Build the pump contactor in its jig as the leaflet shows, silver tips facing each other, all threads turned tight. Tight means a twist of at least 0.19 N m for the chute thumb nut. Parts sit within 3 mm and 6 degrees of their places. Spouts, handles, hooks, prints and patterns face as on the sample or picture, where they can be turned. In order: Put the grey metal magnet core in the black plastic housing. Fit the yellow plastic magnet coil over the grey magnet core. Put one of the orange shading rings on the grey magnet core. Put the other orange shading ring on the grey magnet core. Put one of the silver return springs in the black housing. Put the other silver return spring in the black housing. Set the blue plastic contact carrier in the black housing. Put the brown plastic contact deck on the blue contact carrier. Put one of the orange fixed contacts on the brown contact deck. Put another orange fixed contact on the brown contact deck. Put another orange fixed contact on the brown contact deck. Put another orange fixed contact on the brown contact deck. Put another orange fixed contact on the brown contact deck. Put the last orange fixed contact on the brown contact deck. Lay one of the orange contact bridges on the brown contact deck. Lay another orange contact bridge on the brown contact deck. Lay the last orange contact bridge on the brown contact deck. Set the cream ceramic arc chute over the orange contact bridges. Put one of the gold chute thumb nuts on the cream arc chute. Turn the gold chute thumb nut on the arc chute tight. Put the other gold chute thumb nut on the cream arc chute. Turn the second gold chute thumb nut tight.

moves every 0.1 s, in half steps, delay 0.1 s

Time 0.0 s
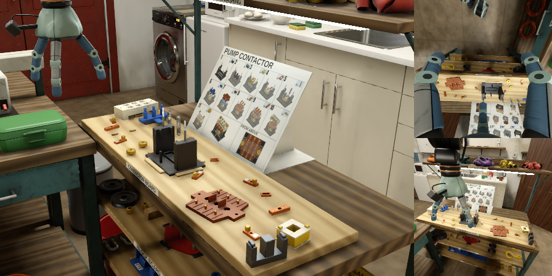C522 R424570499500600500492500600142t500418647i571541647m429541647e368481439

hold
B502501502
B507505506
B514510512
B521516517
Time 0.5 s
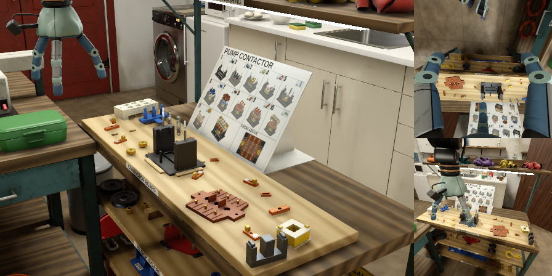C522 R424570501500600500491500600142t500418647i571541647m429541647e369481440

B528521523
B534525528
B538529532
B542532536
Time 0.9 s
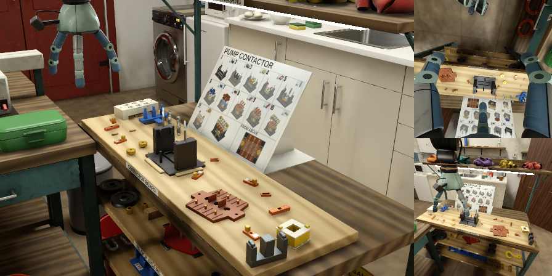C522 R431570517500600500483500599142t500418647i571541647m429541647e379481450

B545535539
B548537542
B550539543
B550538543
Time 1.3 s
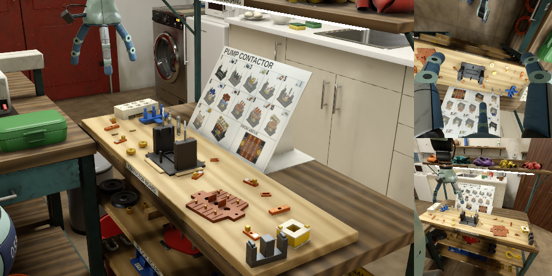C522 R438570544500600500471500596142t500418647i571541647m429541647e394481470

B550538543
B548537541
B546535539
B543533537
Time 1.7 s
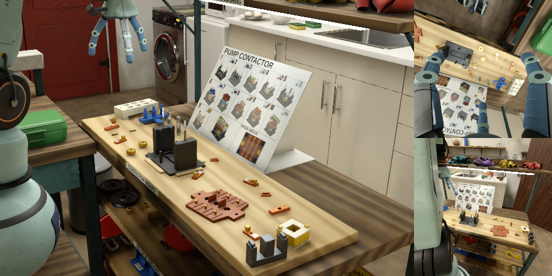C522 R443570572500600500459500591142t500418647i571541647m429541647e409481494

B538529533
B534526529
B528521524
B522516518
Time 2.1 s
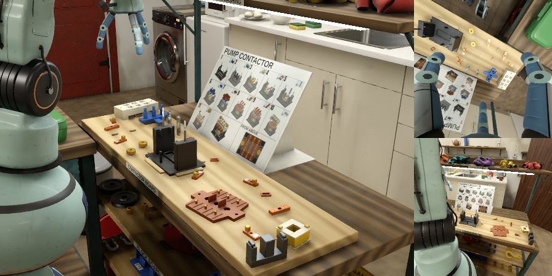C522 R443570594500600499451501587142t500418647i571541647m429541647e418481514

B515511513
B509506507
hold
hold
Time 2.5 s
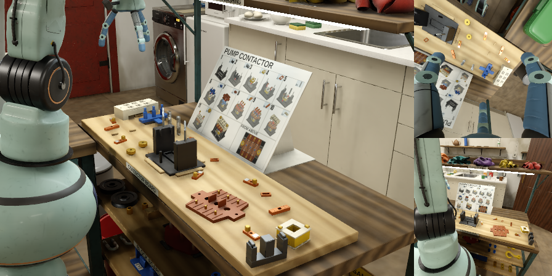C522 R443570602500600499448501585142t500418647i571541647m429541647e421481523

hold
hold
hold
R505504492t500504500i496498500m504498500
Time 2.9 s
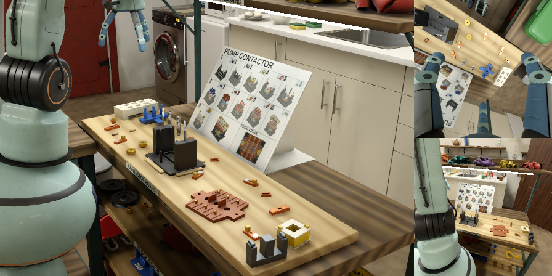C522 R443570602500600500448500585142t500418647i571541647m429541647e421481522

R512508477t500512500i490494500m510494500
R524514456i490494500m510494500
R533520438500502500500t500510499i491495499m509495499
R542524420t500506500i491495500m509495500
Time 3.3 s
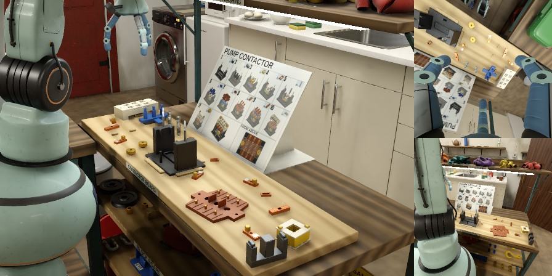C522 R447572595500600500448500585124t500430647i561535647m439535647e420480519

R549528410500502500500t500505500i490495500m510495500
R552532405498502499500t500505500i490494500m510494500
R551532402498502499500t500507500i490494500m510494500
R550530404498502499500t500508500i490494500m510494500
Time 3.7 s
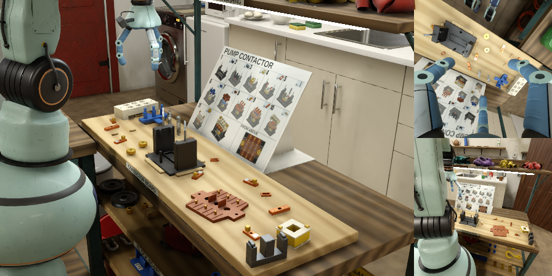C522 R458579575499600500449500586102t500437647i549529647m451529647e417479510

R552530405499502497500t500508500i490494500m510494500
R553532403499502497500t500508500i490494500m510494500
R553532403498504499500t500508500i490494500m510494500
R553532403t500509500i491495500m509495500
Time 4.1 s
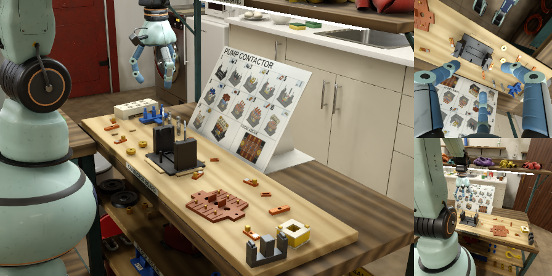C522 R469586555499600501451499587077t500447647i538522647m462522647e412479506

R553532403t500511500i495497500m505497500
R553532403497502498500t500512500i497498500m503498500
R551532402t500504500
R553532403497502498500t500506499i489494497m511494497
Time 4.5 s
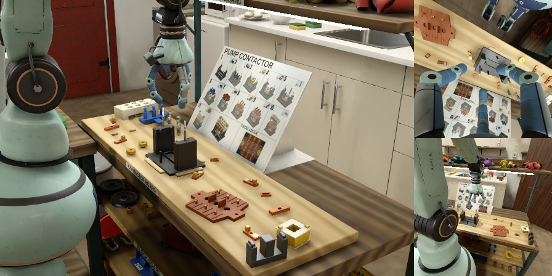C522 R480592534499600501452499588059t500460647i531518647m469518647e414479510

R553532403t500505500i499500500m501500500
R553532403498502499500t500508499i493496498m507496498
R554534402t500502500i505503501m495503501
R553534403498502499500
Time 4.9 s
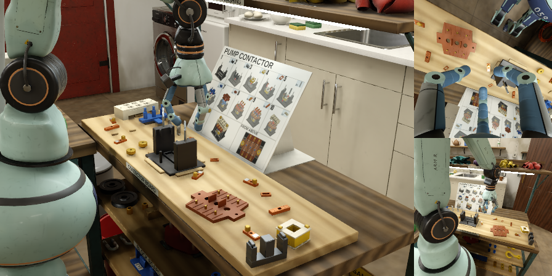C522 R491599513499600501453499588046t500466646i526515646m474515646e424480512

R553532403497502498500
R553532403497502498500
R553534403498502499500
R553534403498504499500
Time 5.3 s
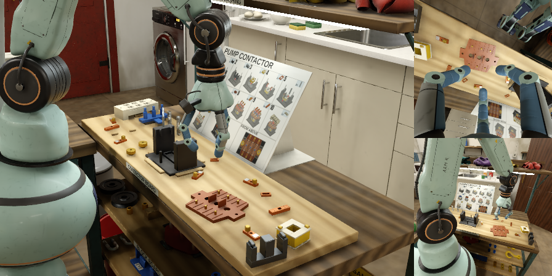C522 R502606492500600501455499589054t500465646i530518647m470518647e439484508

R553534403
R554532402
R553532403498502499500
R553534403
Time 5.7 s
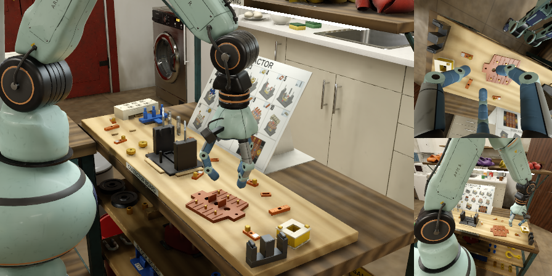C522 R514613472500600501456499590054t500465646i530518647m470518647e454491498

R552534405498502499500
R547530416
R538524430498502499500
R527518451
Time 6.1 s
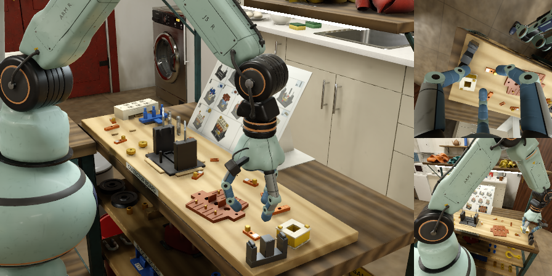C522 R524620452500600501458499591054t500465646i530518647m470518647e465501486

R517510470
R509504487
hold
hold
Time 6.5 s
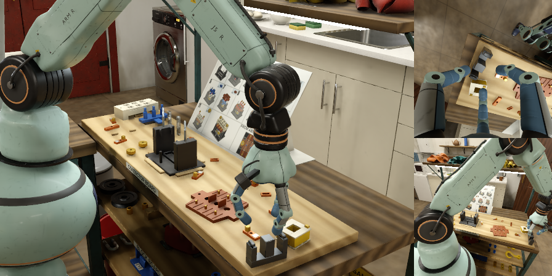C522 R527622447500600500458500591054t500465646i530518647m470518647e469506482

hold
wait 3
R498512503
R496524507499500502500
R497534505
